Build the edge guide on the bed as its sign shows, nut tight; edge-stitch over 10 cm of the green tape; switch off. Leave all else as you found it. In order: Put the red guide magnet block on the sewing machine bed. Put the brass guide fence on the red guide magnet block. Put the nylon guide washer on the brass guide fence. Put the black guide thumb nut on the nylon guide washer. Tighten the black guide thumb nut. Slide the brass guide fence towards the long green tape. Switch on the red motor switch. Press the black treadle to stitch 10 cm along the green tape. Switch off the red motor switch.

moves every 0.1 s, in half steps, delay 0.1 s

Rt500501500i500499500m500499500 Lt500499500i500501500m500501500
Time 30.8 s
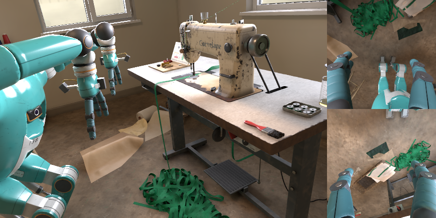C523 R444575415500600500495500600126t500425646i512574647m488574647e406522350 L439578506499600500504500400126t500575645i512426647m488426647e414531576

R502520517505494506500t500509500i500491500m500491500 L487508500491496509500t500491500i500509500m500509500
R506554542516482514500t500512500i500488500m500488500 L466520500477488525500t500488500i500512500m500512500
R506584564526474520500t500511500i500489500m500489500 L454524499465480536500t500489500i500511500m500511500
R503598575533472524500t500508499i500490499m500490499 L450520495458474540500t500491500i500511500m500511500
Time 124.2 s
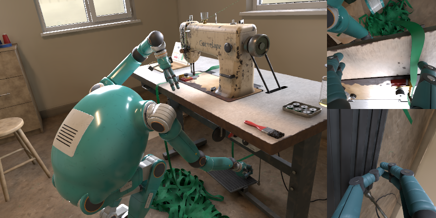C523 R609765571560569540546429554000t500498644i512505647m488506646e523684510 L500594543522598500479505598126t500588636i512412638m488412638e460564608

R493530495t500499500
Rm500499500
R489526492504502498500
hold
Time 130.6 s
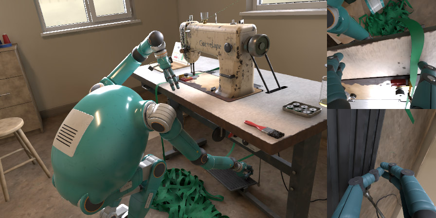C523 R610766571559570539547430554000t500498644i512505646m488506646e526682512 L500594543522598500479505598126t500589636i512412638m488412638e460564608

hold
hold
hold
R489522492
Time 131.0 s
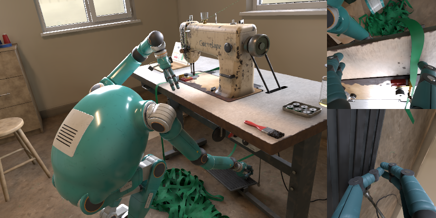C523 R610766571559570540547430554000t500498644i512505646m488506646e526682512 L500594543522598500479505598126t500589636i512412638m488412638e460564608

R489510492
R489496492
R489490492 L503502501
R492486493
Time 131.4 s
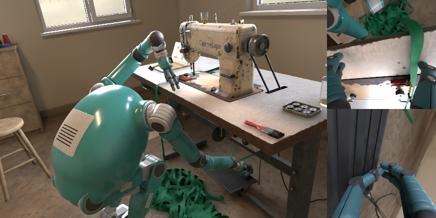C523 R609764571559570540547430554000t500498643i512505646m488506646e524684510 L501594543522598500479505598126t500589636i512412638m488412638e460564608

R496482497t500502498i500496498m500496498
R497482499t500506497i500493497m500493497 Lt500501500
R500488500t500502499i500498499m500498499
Rt500499500i500500501m500500501
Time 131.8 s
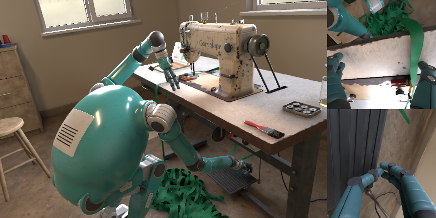C523 R608760570560569540547429553000t500497643i512504646m488504645e520686506 L501594543522598500479505598126t500589636i512412638m488412638e460564608

Lt500500501
hold
Rt500501500i500499499 Lt500499501
Rm500500499
hold
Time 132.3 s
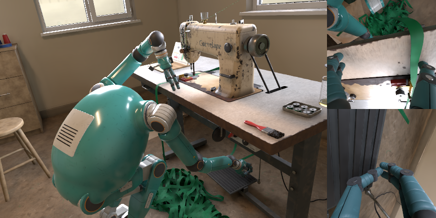C523 R608760570560569540546429553000t500495644i512504646m488505646e520687506 L501594543522598500479505598126t500590637i512412638m488412638e460564608

Ri500499500
Lt500499500
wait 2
Rt500501500 L504496507
L507492514499500498500
L517492520501500493500
Rm500499500 L526494525503502485500
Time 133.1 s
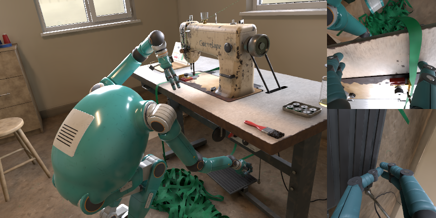C523 R608760570560569540546429553000t500496644i512504647m488505646e520687506 L502593545522598500479505598126t500589637i512412638m488412638e460564608

Ri500498499 L533496525504500482500
Rt500501500 L536498526503500480500
L537500524505500479500
L537500524506500481500
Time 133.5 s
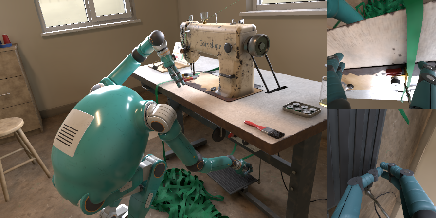C523 R608760570560569540546429553000t500496644i512504646m488505646e520687506 L509592550534594502480505598126t500589637i512412638m488412638e458565612

L530500518503500485500
L521500514502500487500
L510500506
Rt500502500
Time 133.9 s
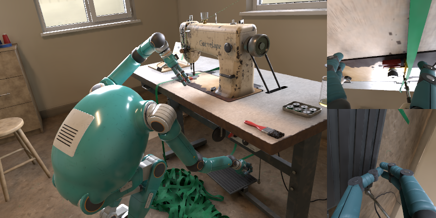C523 R608760570560569540546429553000t500496644i512504646m488505646e520687506 L515592554543590504481505598126t500589637i512412638m488412638e458567614

hold
L500500500
hold
Rt500501499 L502504499
L501508497
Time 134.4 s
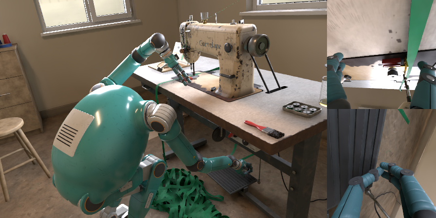C523 R608760570560569540546429553000t500496645i512504646m488506646e520687506 L516592554545589504481505598126t500589637i512412638m488412638e458567614

L503508496
L503506494
L503502494
L503500494
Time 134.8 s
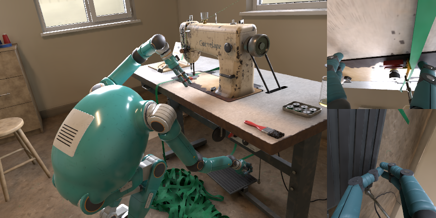C523 R608760570560569540546429553000t500496644i512504646m488506646e520687506 L516594553545589505481505598126t500589636i512412638m488412638e458567614

hold
hold
hold
R501510502500498500500 L499500498499500498500
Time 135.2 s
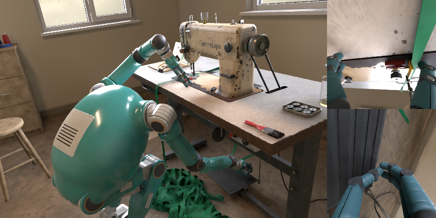C523 R608760570560569540546429553000t500496644i512504646m488506646e520687506 L517594553545589505481505598126t500589637i512412638m488412638e459567613

R503522501
R503528501
R500532500
R499536498t500503499i500495498m500496499
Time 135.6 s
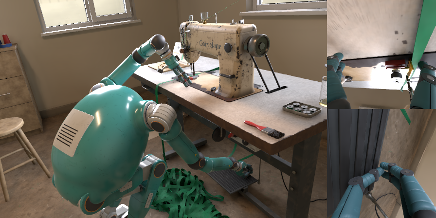C523 R609763570560569541546428553000t500497644i512505647m488506646e522685508 L516594552546589504481505598126t500589637i512412638m488412638e459567613

R496538497t500501500i500497499m500499500
R493534495
Rt500498500i500498499
Ri500498499m500499499
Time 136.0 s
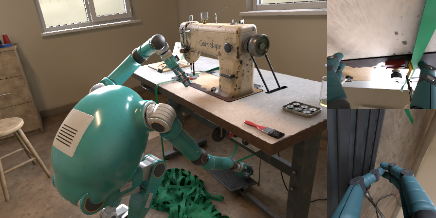C523 R610766571559570540546430554000t500499644i512505647m488507647e526682512 L516593552546589504481505598126t500589637i512412638m488412638e459567613

Rt500497500
Rt500498500
Ri500497499m500498499
Rt500499500
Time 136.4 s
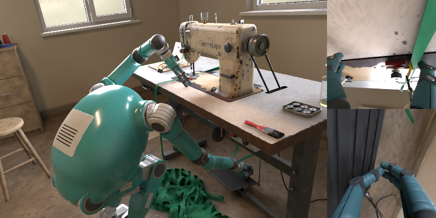C523 R610766571559570540547430554000t500498644i512506647m488507646e526682512 L516593552546589504481505598126t500589637i512412638m488412638e459567613

hold
hold
Rt500498500
hold
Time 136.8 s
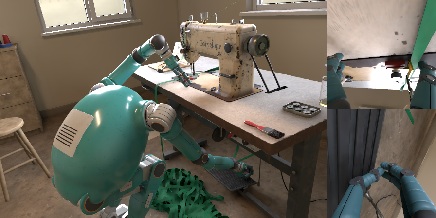C523 R610766571559570540547430554000t500499644i512506647m488507646e526682512 L516593552546589504481505598126t500589637i512412638m488412638e459567613

L505504502
hold
hold
hold
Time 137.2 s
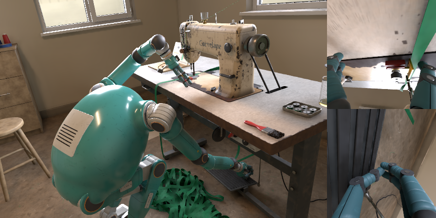C523 R610766571559570540547430554000t500498644i512506647m488507646e527682512 L517594553546589504481505598126t500589637i512412638m488412638e459567613

hold
hold
Ri500498499 Lt500501500
hold
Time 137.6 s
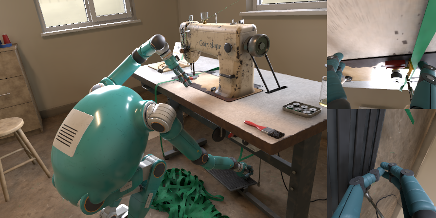C523 R610766571559570540547430554000t500498644i512506647m488507646e527682512 L517594552546589505481505598126t500589637i512412638m488412638e459567613

hold
Lt500499500
hold
hold
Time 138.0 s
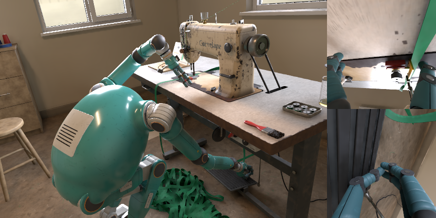C523 R610766571559570540547430554000t500498644i512506647m488507646e526682512 L517594552546589504481505598126t500590636i512412638m488412638e459567613

hold
hold
Lt500499501
hold
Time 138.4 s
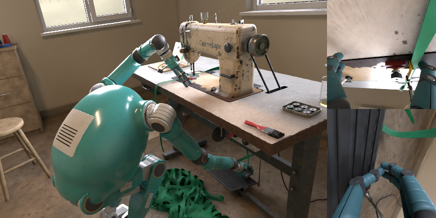C523 R610766571559570540547430554000t500498644i512506647m488507646e526682512 L517594552546589504481505598126t500589636i512412638m488412638e459567613

hold
hold
hold
hold
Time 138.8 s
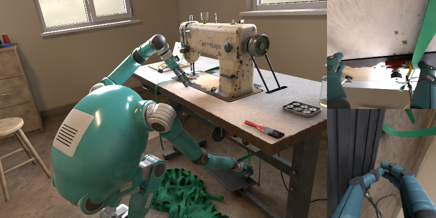C523 R610766571559570540547430554000t500498644i512506647m488507646e526682512 L517594553546589504481505598126t500589637i512412638m488412638e459567613

hold
R489510492
R489494492
R490486494
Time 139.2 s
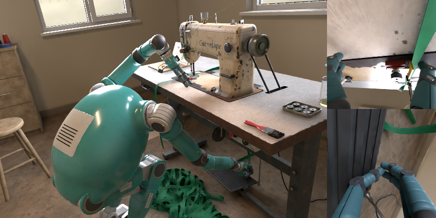C523 R610765571559570540547430554000t500498644i512506647m488507646e526682511 L517594553546589505481505598126t500589637i512412638m488412638e459567613

R491486496
R496482497t500501498i500495498m500495498
R498482496t500506496i500492496m500493497
Rt500501499i500497499m500498499
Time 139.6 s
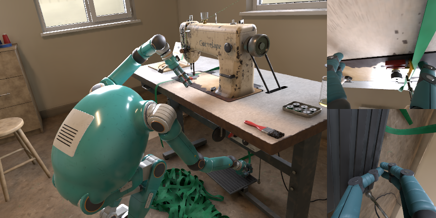C523 R609761570559569540546429553000t500497643i512504646m488505646e521686507 L517594553546589505481505598126t500589637i512412638m488412638e459567613

R498496501t500499500i500499500m500500501
Ri500500501m500500501
R500500500i500499500m500499500
Rm500499499
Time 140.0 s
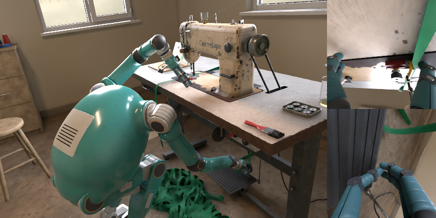C523 R608760570560569541546429553000t500495643i512504647m488505646e520686506 L517594553546589505481505598126t500589637i512412638m488412638e459567613

hold
R500506500t500501500 Lt500498501
R503516501
R503524501497500499500
R502530499
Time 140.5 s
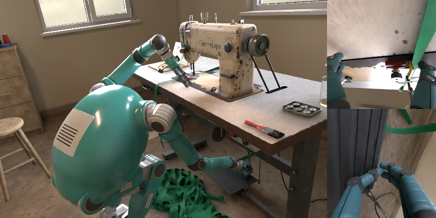C523 R609762570560569541546429553000t500496643i512504647m488505646e521686507 L517594553546589505481505598126t500589636i512412638m488412638e459567613

R499536498t500501500i500498499m500498500
R498540496
R495538496t500499500i500499499m500499500
hold
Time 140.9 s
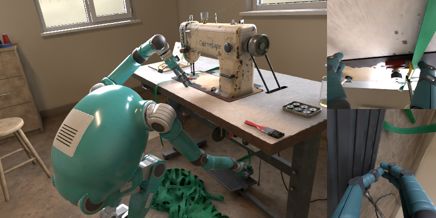C523 R610766571560570540546430554000t500498643i512505647m488506647e525683511 L517594553546589505481505598126t500589637i512412638m488412638e459567613

hold
hold
hold
hold
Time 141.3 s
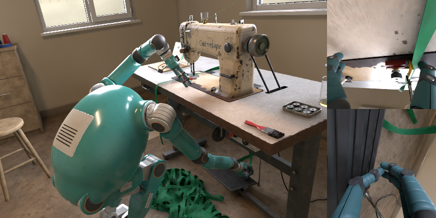C523 R610766571559571539546431555000t500498643i512505647m488506647e527681513 L517594552546589505481505598126t500589637i512412638m488412638e459567613

hold
Lt500499500
hold
hold
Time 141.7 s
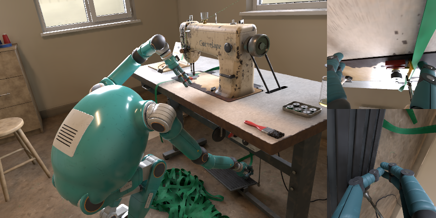C523 R610766571559571539546431555000t500498643i512505647m488506647e527681513 L517594553546589505481505598126t500589637i512412638m488412638e459567613

Lt500500501
hold
hold
hold
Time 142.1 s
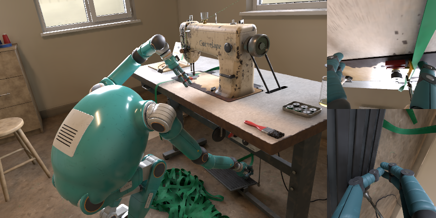C523 R610766571559571539546431555000t500498643i512505647m488506647e527681513 L517594552546589504481505598126t500589637i512412638m488412638e459567613

hold
hold
hold
hold
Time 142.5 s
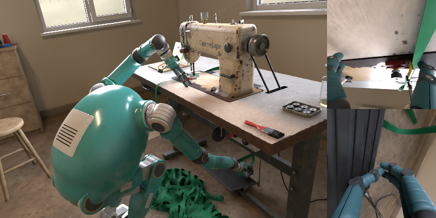C523 R610766571559571539546431555000t500498643i512505647m488506647e527681513 L517594552546589505481505598126t500589637i512412638m488412638e459567613

Lt500500499
hold
R489516492
R489502492
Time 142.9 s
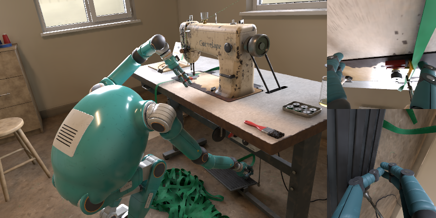C523 R610766571559571539546431555000t500498643i512505647m488506647e527681513 L517594552546589505481505598126t500589636i512412638m488412638e459567613

R489492492
R489486492
R493484495 Lt500499501
R496482497t500502499i500495498m500496498
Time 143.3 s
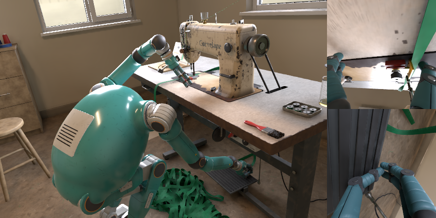C523 R609762570559570540546430555000t500497643i512505647m488506646e523685508 L517594553546589505481505598126t500589636i512412638m488412638e459567613

R499486498i500496498
R500492500502500499500t500500501i500499499m500499499
Ri500499500
Rt500499500
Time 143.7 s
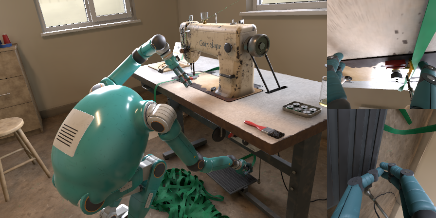C523 R609760570560569540546429554000t500496644i512504646m488505646e520686506 L517594553546589505481505598126t500589636i512412638m488412638e459567613

Rt500500499
Rm500499500 Lt500498501
Rt500501500
R494494497t500499501i500501500m500501500 L498500501
R484482490499498498500t500490502i500509501m500508501 L496496500t500498502
R463468476496494497500t500481502i500518501m500514501 L486490498
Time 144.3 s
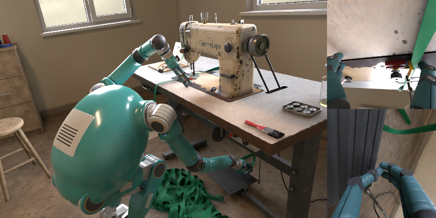C523 R608759570560569540546429554000t500496644i512505647m488506646e520687505 L517594553546589505481505598126t500589636i512412638m488412638e459567613

R441458461493490495500t500480501i500519500m500517501 L478482496t500500501e487482500
R422454446489486492500m500513500 L469478493501502497500t500501499
R409454437486482489500 L462474488503502496500
R401454427483480489500 L455472483504502495500
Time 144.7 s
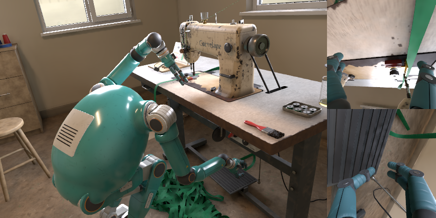C523 R595750560560569541538431562030t500476645i512523647m488522647e507693491 L511590552547588504482505598126t500588637i512412638m488412638e456564614

R400454424483478489500i500501500 L452470477e492480488
R408452419486478487500 L452472477503500496500e503490485
R422450410489482488500t500501500 L454474477504500495500e511498483
R439444401493484486500 L454474477504502495500e516500478
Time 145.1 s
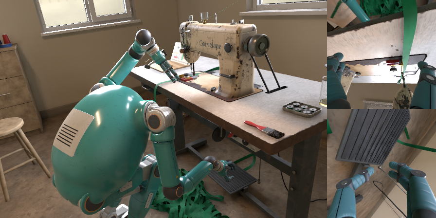C523 R575739543560568542522436574033t500474645i512524647m488524647e491692467 L501584547550586506483503598126t500589637i512412638m488412638e455560612

R456440394495486482500 L455474478503502496500e518502477
R465436390497488481500 L459476483503502496500e518502477
R470434390500488482500 L472484485e516502478
R471436387500488482500 L484490490502500499500e511502486
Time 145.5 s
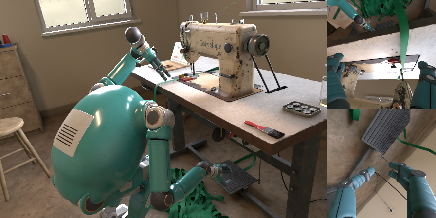C523 R565726520564562545507437577032t500475645i512524647m488524647e480681442 L492578543553585508484501599126t500589637i512412638m488412638e458561607

R472436386500490482500
R471434387500490482500
R470432390501490481500
R470428394502490478500
